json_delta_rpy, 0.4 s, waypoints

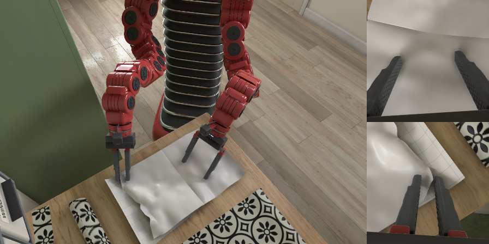R 760 -92 842, 63 11 -77, 22 -98 4, 20. L 675 123 815, 58 -32 -75, -48 -88 0, 80. Camera 1039 149 1595, -56 -11 -82, -19 98 0

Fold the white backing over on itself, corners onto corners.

{"right": {"position": {"x": 1.4, "y": -1.7, "z": 7.3}, "rotation": {"roll": 0.0, "pitch": 0.1, "yaw": 0.0}}, "left": {"position": {"x": -0.3, "y": 0.7, "z": -7.9}, "rotation": {"roll": 0.6, "pitch": 0.9, "yaw": 0.2}}}
